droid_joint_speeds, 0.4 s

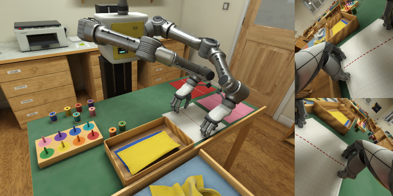R joints 94 -6 -103 47 -85 101 -21, 537 125 776, 0 -1 -100, 0 -100 1, 54, tips 13 16 134, 25 85 136, 6 86 135, -11 86 131. L joints 73 36 -74 60 118 -59 -65, 743 123 776, 1 -1 -100, 0 100 -1, 53, tips 13 -16 134, 25 -85 136, 6 -85 135, -11 -86 131. Torso joints 645. Base. Camera 1088 -484 1360, -70 47 -55, 54 84 4

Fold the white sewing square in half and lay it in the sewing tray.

[0.00, 0.00, 0.00, 0.00, 0.00, 0.00, 0.00, 0.62, 0.001, 0.006, 0.000, 0.000, -0.016, 0.000, 0.000, -0.010, -0.001, 0.000, -0.015, 0.000, 0.00, 0.00, 0.00, 0.00, 0.00, 0.00, 0.00, 0.62, 0.002, -0.009, 0.000, 0.000, 0.010, -0.001, 0.000, 0.011, 0.000, 0.000, 0.011, 0.000, 0.000, 0.000, 0.000, 0.000]
